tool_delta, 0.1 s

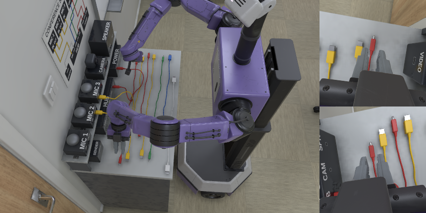R -144 1210 1003, 4 87 50, 100 0 -8, 20. L -194 1210 482, -5 87 -50, -99 0 11, 20. Base. Camera 1271, -1 86 51, 100 1 0

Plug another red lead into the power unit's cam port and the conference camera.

R497499510499500502500 L497501509500499499500 B500500500
